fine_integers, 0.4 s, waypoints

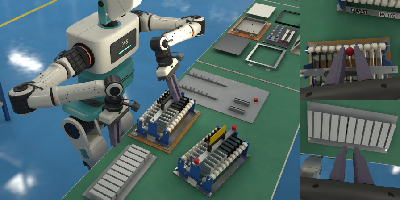R 340 -355 174, 0 0 -100, 0 -100 0, 15. L 419 11 191, 38 4 -92, 8 -100 -1, 19. Base. Camera 937 -1163 1116, -39 70 -60, 86 51 3
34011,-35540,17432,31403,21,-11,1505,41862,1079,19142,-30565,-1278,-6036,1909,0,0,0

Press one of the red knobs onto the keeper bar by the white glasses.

33999,-35566,17401,31425,28,12,1505,36731,-9200,18518,-30829,-140,-6132,0,-6,-2,2
